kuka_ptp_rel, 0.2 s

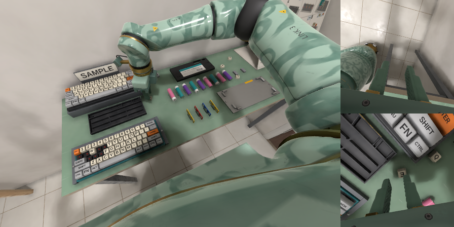R joints 106 23 -102 97 -117 94 -15, 507 -71 47, 0 0 -100, 87 -49 0, 23. L joints -20 74 48 127 142 -140 -9, 340 452 121, 0 0 -100, 100 1 0, 30. Torso joints 224. Base. Head -24 60. Camera 178 -27 440, 46 -20 -87, -40 -92 0

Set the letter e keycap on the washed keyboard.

R: PTP_REL {A1 -1.10, A2 0.82, A3 -0.55, A4 -0.67, A5 -0.58, A6 -1.00, A7 0.37}
L: PTP_REL {A1 -0.08, A2 0.00, A3 0.13, A4 0.12, A5 0.10, A6 -0.06, A7 0.15}
